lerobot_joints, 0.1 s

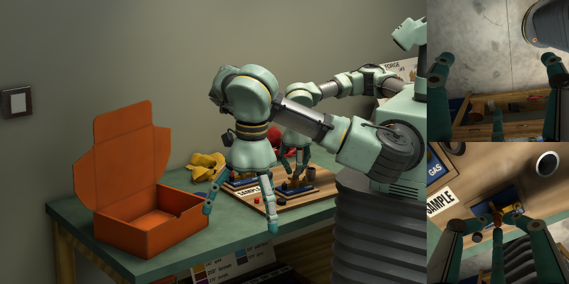R joints 88 45 -94 111 -126 103 26, 463 -212 85, 0 0 -100, -99 -14 0, 19, tips 0 -18 146, 15 9 146, -15 9 146. L joints 113 20 62 105 18 128 91, 183 581 334, 0 0 -100, 0 -100 0, 142, tips 0 82 147, 71 -41 147, -71 -41 147. Torso joints 393. Base. Camera -419 1669 913, 50 -80 -33, -85 -53 0
{"right_j1.pos": 87.8, "right_j2.pos": 45.1, "right_j3.pos": -93.6, "right_j4.pos": 111.1, "right_j5.pos": -125.8, "right_j6.pos": 103.4, "right_j7.pos": 25.7, "right_grip.pos": 14, "right_thumb_x.pos": 0.0, "right_thumb_y.pos": -17.8, "right_thumb_z.pos": 146.3, "right_index_x.pos": 15.3, "right_index_y.pos": 8.8, "right_index_z.pos": 146.4, "right_middle_x.pos": -15.2, "right_middle_y.pos": 8.6, "right_middle_z.pos": 146.2, "left_j1.pos": 112.9, "left_j2.pos": 20.0, "left_j3.pos": 62.0, "left_j4.pos": 105.1, "left_j5.pos": 18.0, "left_j6.pos": 128.0, "left_j7.pos": 91.0, "left_grip.pos": 100, "left_thumb_x.pos": 0.0, "left_thumb_y.pos": 82.0, "left_thumb_z.pos": 146.6, "left_index_x.pos": 71.1, "left_index_y.pos": -41.1, "left_index_z.pos": 146.5, "left_middle_x.pos": -71.1, "left_middle_y.pos": -41.0, "left_middle_z.pos": 146.5, "t1.pos": 393.4, "forward.pos": 0.0, "left.pos": 0.0, "turn_left.pos": 0.0}

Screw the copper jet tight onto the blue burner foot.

{"right_j1.pos": 91.5, "right_j2.pos": 44.8, "right_j3.pos": -98.7, "right_j4.pos": 111.0, "right_j5.pos": -122.1, "right_j6.pos": 98.9, "right_j7.pos": -7.2, "right_grip.pos": 14, "right_thumb_x.pos": 0.0, "right_thumb_y.pos": -17.9, "right_thumb_z.pos": 146.3, "right_index_x.pos": 15.0, "right_index_y.pos": 8.3, "right_index_z.pos": 146.3, "right_middle_x.pos": -14.8, "right_middle_y.pos": 8.4, "right_middle_z.pos": 146.2, "left_j1.pos": 112.9, "left_j2.pos": 20.0, "left_j3.pos": 62.0, "left_j4.pos": 105.1, "left_j5.pos": 18.0, "left_j6.pos": 128.0, "left_j7.pos": 91.0, "left_grip.pos": 100, "left_thumb_x.pos": 0.0, "left_thumb_y.pos": 82.0, "left_thumb_z.pos": 146.6, "left_index_x.pos": 71.1, "left_index_y.pos": -41.1, "left_index_z.pos": 146.5, "left_middle_x.pos": -71.1, "left_middle_y.pos": -41.1, "left_middle_z.pos": 146.5, "t1.pos": 393.4, "forward.pos": 0.0, "left.pos": 0.1, "turn_left.pos": 0.0}
